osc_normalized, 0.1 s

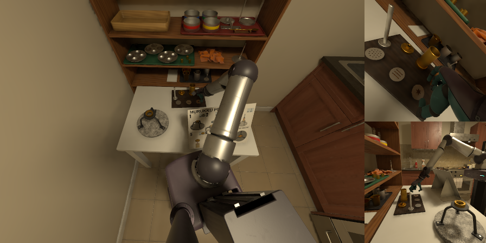R 625 -220 55, 0 0 -100, 99 -11 0, 32, tips 16 15 107, 16 79 108, 6 43 74, -10 40 66, -21 39 60. Base. Camera 7 131 835, 49 -16 -86, -31 -95 0

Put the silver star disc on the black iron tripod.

[-0.002, 0.003, -0.057, 0.000, 0.000, 0.000, 0.34, 0.000, 0.000, 0.000, 0.000, 0.000, 0.000, 0.000, 0.000, 0.000, 0.000, 0.000, 0.000, 0.000, 0.000, 0.000, 0.000, 0.000, 0.000]
